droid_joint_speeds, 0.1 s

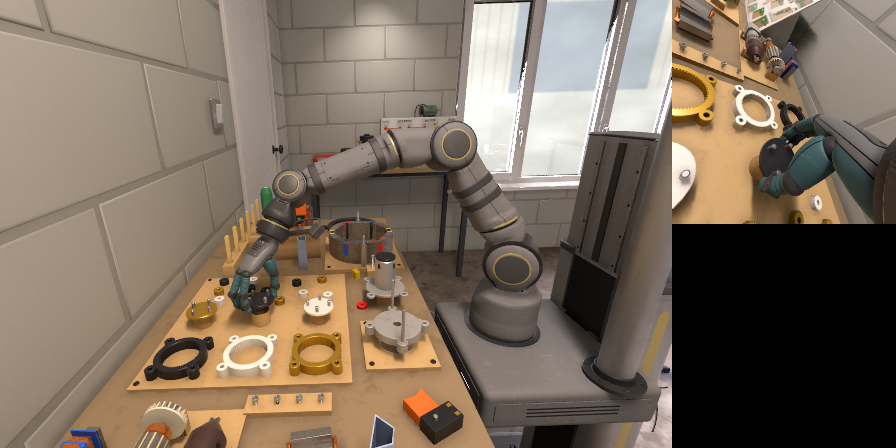R joints 26 26 31 87 18 46 -55, 562 70 50, 0 0 -100, 71 71 0, 48, tips 13 8 104, 20 68 105, 5 69 105. Torso joints 426. Base. Camera 418 614 383, -1 -94 -33, -100 2 -3

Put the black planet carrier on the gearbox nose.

[0.12, -0.42, 0.08, 0.30, 0.17, 0.08, 0.01, 0.70, 0.000, 0.000, 0.000, 0.000, 0.000, 0.000, 0.000, 0.000, 0.000, 0.000, 0.000, 0.000, 0.00]
